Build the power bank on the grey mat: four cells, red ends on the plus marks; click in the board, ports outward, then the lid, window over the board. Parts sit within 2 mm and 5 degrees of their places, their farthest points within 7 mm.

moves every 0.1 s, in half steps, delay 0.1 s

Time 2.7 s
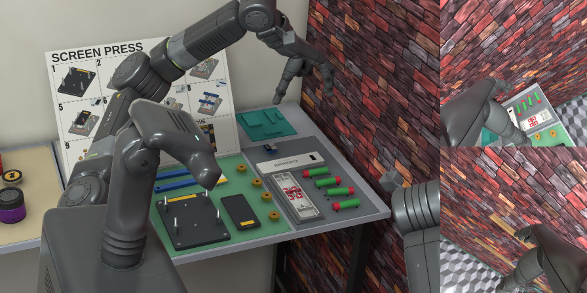C533 R596697449500600500594500535096t515488623i521606624m504606625r487607622l472604602e565682368 L550675565500600500406500465096t515512623i524395624m506394625r490460566l478461560e469673576

hold
hold
hold
hold
hold
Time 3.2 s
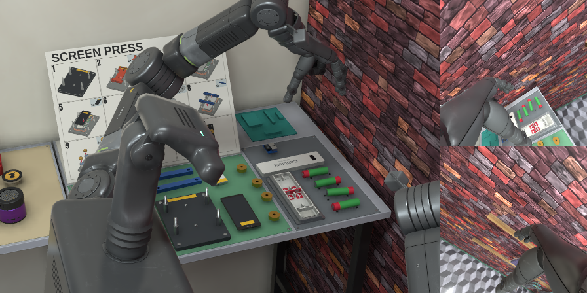C533 R596697448500600500594500534096t515488623i521606624m504606625r487607622l472604602e565682369 L553675564500600500406500466096t515512623i524395624m506394625r490460566l478461560e470674577

hold
hold
hold
L499504498500496500500t500498500i500504501m500502500
R499498498 L502514501500492500500t500493501i500510501m500507500
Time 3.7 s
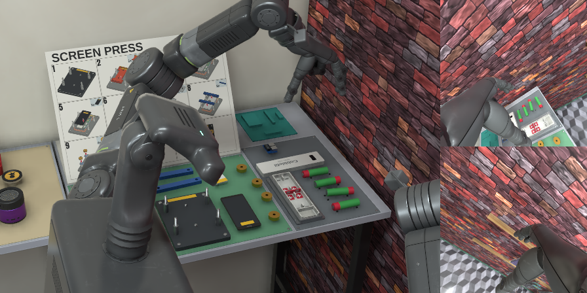C533 R597697449500600500594500534096t515488623i521606624m504606625r487607622l472604602e565682369 L553675565500600500406500466096t515512623i524395624m506394625r490460566l478461560e470674577

L512540503498480499500t500489501i500515501m500512500
L521564508499464498500t500485501i500512500m500512500
L528588510499448498500t500488500i500511500m500512500
L534598512497438497500t500488500i500511500m500512500
L538602513497432497500t500488500i500512500m500512500e535520495
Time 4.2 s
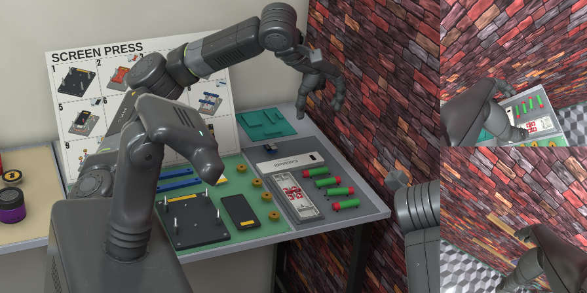C533 R597697449500600500594500534096t515488623i521606624m504606625r487607622l472604602e565682369 L558690567501600498419500441068t515495624i524413626m506410625r490460566l478461560e472679578

L540600513497430497500t500488500i500506500m500512500e546520490
L538598513499428496500t500496500i500505500m500505500e554518486
L538602513499428496500t500497500m500505500
L539600515499428496500t500501500i500501500m500501500
L540600513499428496500t500490499i499505499m500506499r500500499l501500499
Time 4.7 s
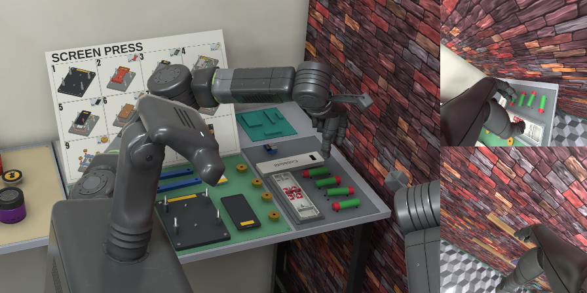C533 R597697449500600500594500534096t515488623i521606624m504606625r487607622l472604602e565682369 L568716571505600498467500406046t515484624i524424626m506423625r490460566l478461560e486685575

L538600513500430494500t500499500i500501500m501501500r500499500l501500500
L536600512502432494500t500493499i500504499m500504499l501500499e576542459
L532592511502440494500t500502500i500498500m500499500r500500501l500500501e568538459
L525578507503452497500t500502500
L515554504501470498500
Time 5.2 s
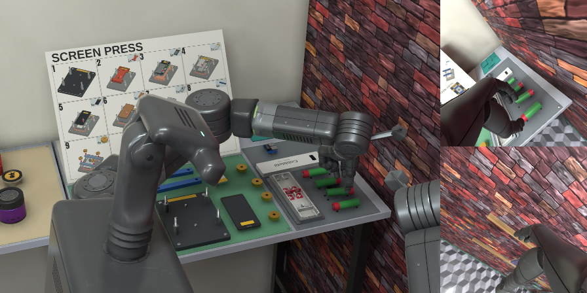C533 R597697449500600500594500534096t515488623i521606624m504606625r487607622l472604602e565682369 L578740574509600502522500403038t515479624i524426625m506426625r490460566l479461560e502695566

L508530502501484498500
L501508502l500500499
L498500499
L498498499500500500500
L498498499
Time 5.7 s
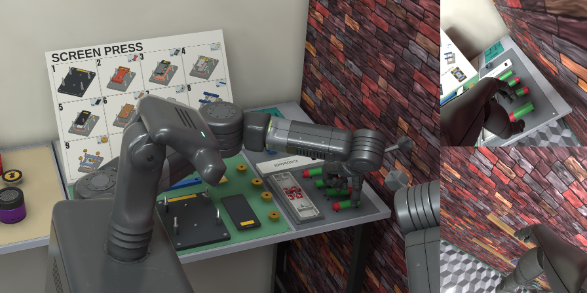C533 R597697449500600500594500534096t515488623i521606624m504606625r487607622l472604602e565682369 L579746575510599504533500405042t515482624i523425625m506425625r490460566l478461559e505697564

hold
hold
hold
L496494499
hold
hold
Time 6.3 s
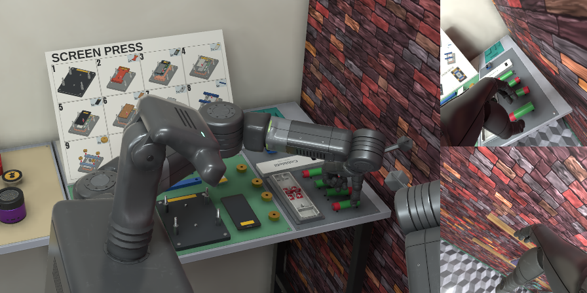C533 R597697449500600500594500534096t515488623i521606624m504606625r487607622l472604602e565682369 L579746575510599504533500405042t515482624i523425625m506425625r490460566l478461559e505697564

hold
L498504501t500498500i500502500m500502500
L499514502t500495500i500504500m500504500
L499528504
L498536501t500496500i500504500m500504500
L498528501t500497500i500504500m500504500
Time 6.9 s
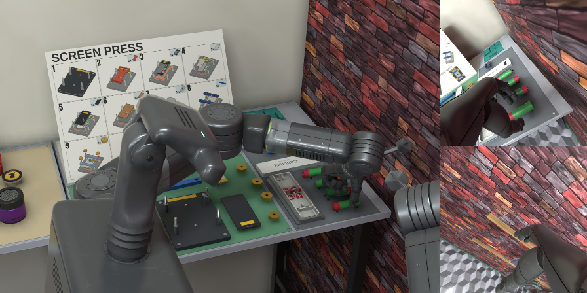C533 R597697449500600500594500534096t515488623i521606624m504606625r487607622l472604602e565682369 L579750576510599503533500405034t515478624i523428625m506429625r490460566l478461559e505699564

L498512499t500497500i500504500m500504500
Lt500497500i500504500m500504500
Lt500496500i500504500m500504500
Li500504500m500504500
L498498499t500496500i500504500m500504500
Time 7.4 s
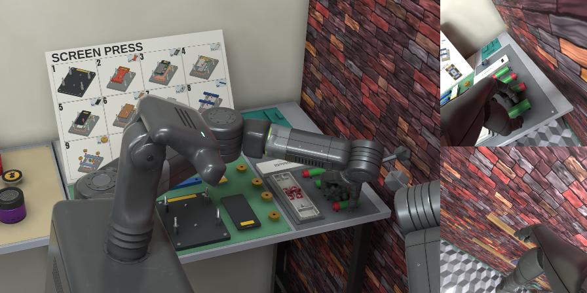C533 R597697449500600500594500534096t515488623i521606624m504606625r487607622l472604602e565682369 L579753576510599504533500405024t515473624i523434625m506435625r490460566l478461559e505700564

Lt500496500i500504500m500504500
Lt500496500i500504500m500504500
Lt500496500i500504500m500499500
Lt499500500i501500500m501500500
L499490498t500495498i500502499m500503499r500500499
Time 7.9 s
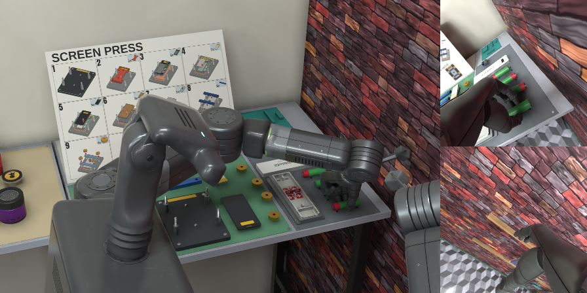C533 R597697449500600500594500534096t515488623i521606624m504606625r487607622l472604602e565682369 L579753576510599504533500405016t515469625i524439626m506437625r490460566l478461559e505700564

L499480498500502500500t501490497i499504498m500506498r500500497l501499498
L496460499500506500500t501486496i499506498m499507498
L491448502502512501500t501490497m500506498r500500497l501499497e485472510
L480448503504530499500i500503500r500500497e466470526
L470462502506548502500t500497500i500502500m500502500r500500497l500500498e443476540
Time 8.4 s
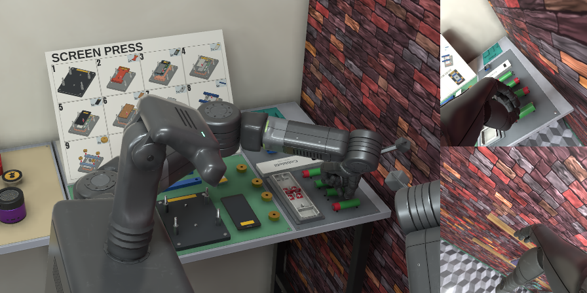C533 R597697449500600500594500534096t515488623i521606624m504606625r487607622l472604602e565682369 L578744576510599504523502403000t516457621i523444624m506445623r490460563l479460556e501696567

L468482503506550502500t499507504i501499502m500500502r500500504l500501503
L480494503502532501500t499506504i501500502m500501503l500501504
Lt499503503i500502501m500502502
Lt500497501i500505500m500504500
L499498498500500500500t500498500i500503500m500499500
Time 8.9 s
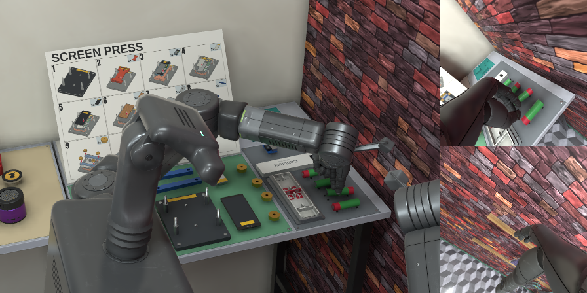C533 R597697449500600500594500534096t515488623i521606624m504606625r487607622l472604602e565682369 L574742577510599504500504400000t515461625i524446626m506447626r490460566l479461560e493694572

L499498498500498500500t500507500i500493500m500491500
L501498498500494500500t500514500i500485501m500485500
L509504498498482499500t500518500i500484500m500482500
L518510497496470499500t500516500i500484500m500485500
L523516494496462499500
